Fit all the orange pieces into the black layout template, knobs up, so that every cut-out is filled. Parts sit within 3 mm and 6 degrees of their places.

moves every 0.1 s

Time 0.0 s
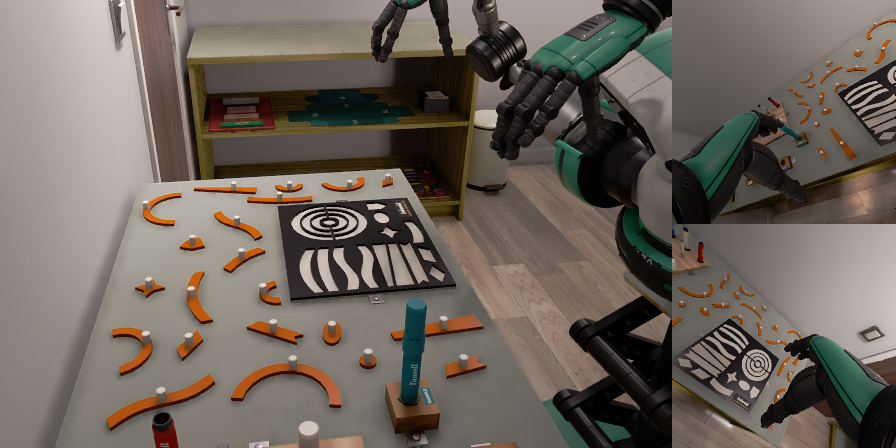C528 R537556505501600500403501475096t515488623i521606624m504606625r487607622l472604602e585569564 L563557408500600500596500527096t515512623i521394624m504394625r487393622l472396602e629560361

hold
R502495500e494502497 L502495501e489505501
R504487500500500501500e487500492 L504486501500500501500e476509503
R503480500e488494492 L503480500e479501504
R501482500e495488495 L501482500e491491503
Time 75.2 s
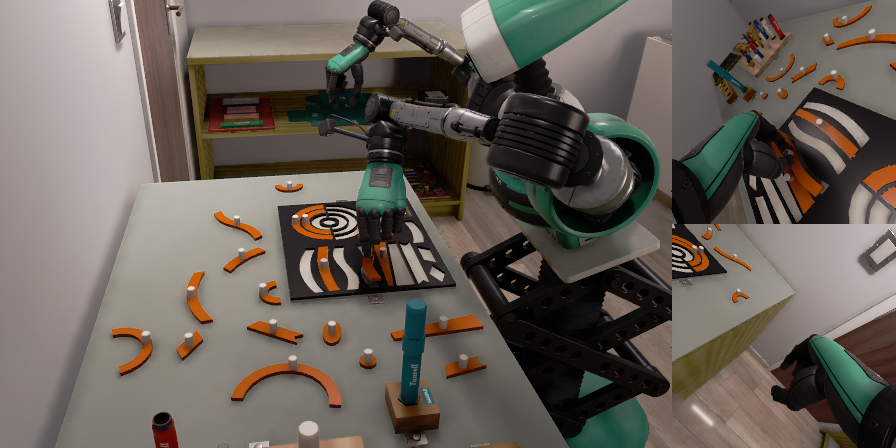C528 R509608603501600501408501461015t515525624i515568625m506544574r491540565l479539559e595600647 L517625463499600500516500599000t515463624i516442625m507456565r490458558l478459552e562562416

L500503500
hold
hold
L500500500
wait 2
L500501500
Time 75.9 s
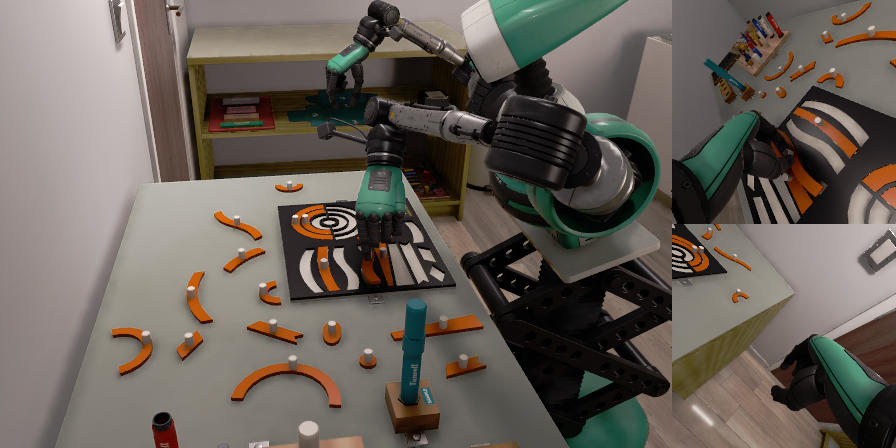C528 R509608603501600501408501461015t515525624i515568625m506544574r491540565l479539559e595600647 L517626463500600500516500599000t515463624i516442625m507456565r490458558l478459552e562562416

L500503500498499501500
L500505500497498501500
L500504500
L500503500
L500503500
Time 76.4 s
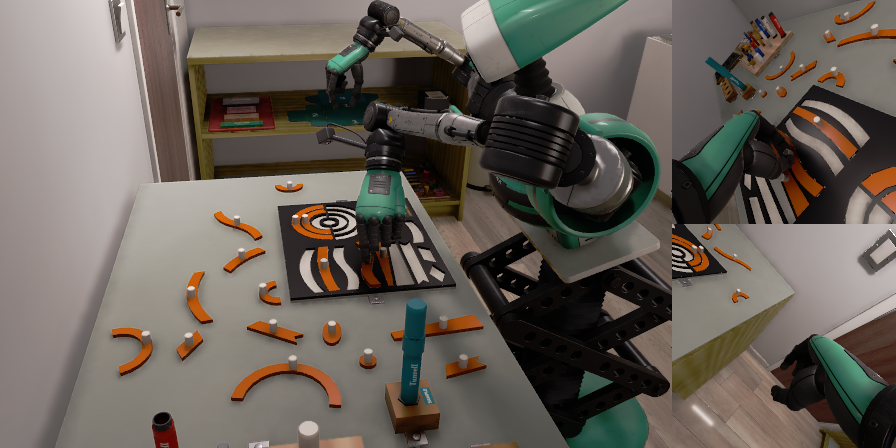C528 R509608603501600501408501461015t515525624i515568625m506544574r491540565l479539559e595600647 L517628463499600497514503599000t515463624i516442625m507456565r490458558l478459552e561563418

L501504500
hold
L500501500
L500500500
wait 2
L500499500t501496499i500504499
L500498500t500499500i500501500
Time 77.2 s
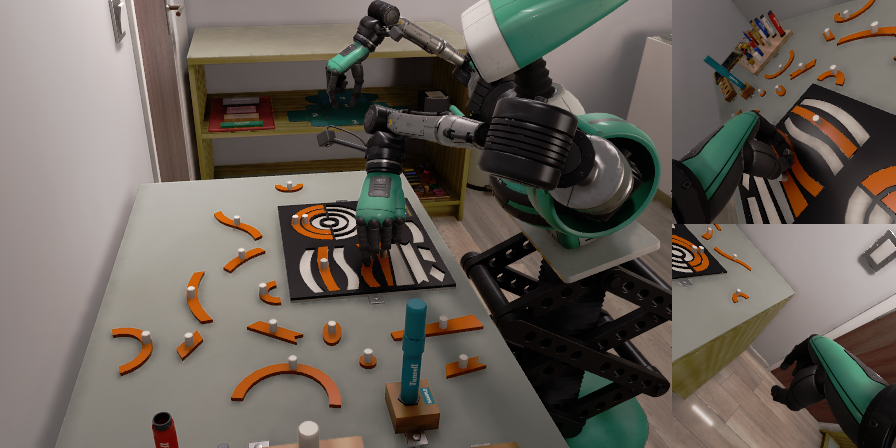C528 R509608603501600501408501461015t515525624i515568625m506544574r491540565l479539559e595600647 L517629463499600497515503599000t515463624i516442625m507456565r490458558l478459552e560563418

Lt500501500i500499500
L500498500t500501500i500499500
Lt500502500i500498500
Lt500503500i499497500
Lt500508500i499492500m500500502r500500502l500500502
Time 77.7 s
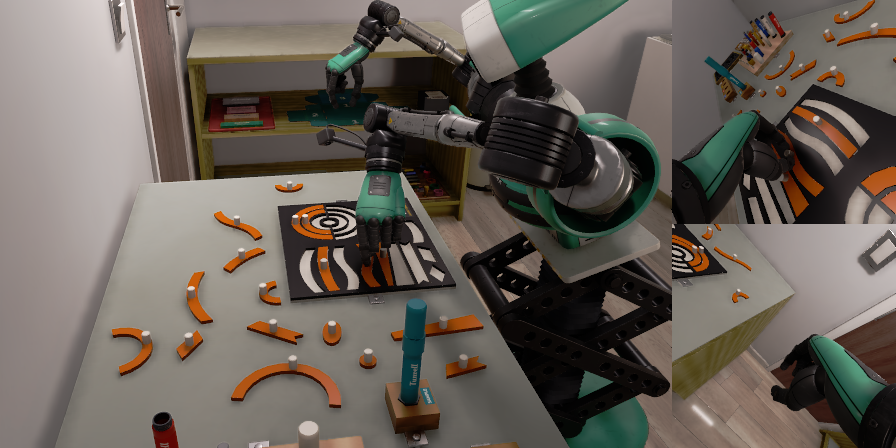C528 R509608603501600501408501461015t515525624i515568625m506544574r491540565l479539559e595600647 L517629463499600497515503599004t515466625i516439626m507456565r490458558l478459552e560563418

Lt500508500m500499504r500501504l500501504
Lm500500504
Ll500500503
Lm500500502r500500502l500500502
L500492499m500500502r500500502
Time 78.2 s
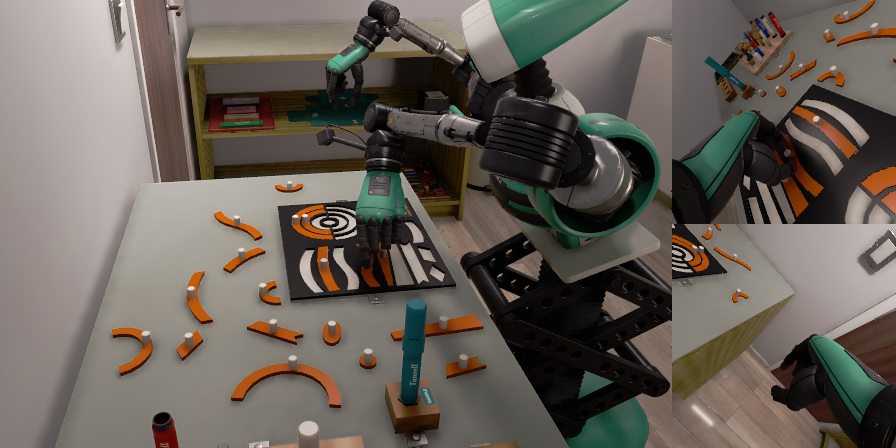C528 R509608603501600501408501461015t515525624i515568625m506544574r491540565l479539559e595600647 L517629463499600497515503599015t515474625i515432626m507456570r490459563l478460557e560563418

L498483498500501500500r500500502l500500501
L484480490500507500500m499500502r500500502l501500501
L467484480500513500500m499500502r500500502e511500490
L454491472501518499500m500500502e510505488
L449496469501521500500m500500502r500501501l500501501e509508487
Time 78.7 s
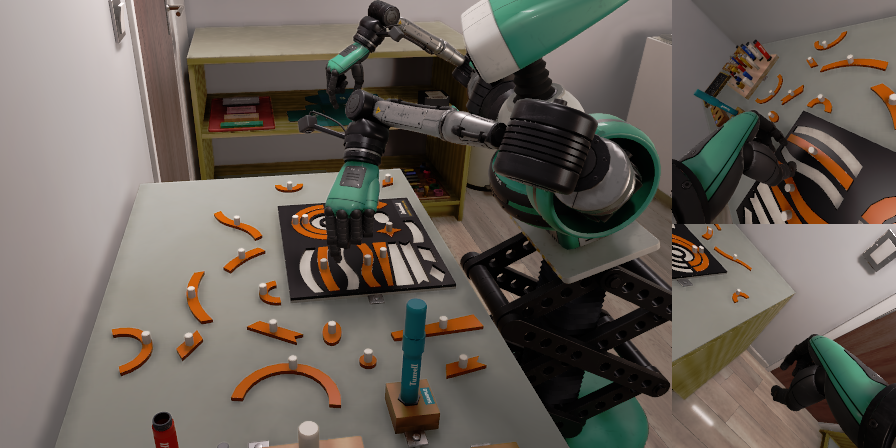C528 R509608603501600501408501461015t515525624i515568625m506544574r491540565l479539559e595600647 L503621455500600498533502594016t515474625i515432626m506456572r490459565l479460559e564563414

L448498467501522500500m500500502e507510488
L448499467500522501500e505510490
L447500467500522501500e501513492
L447501467500521501500e499512494
L447501466500521501500e495511498
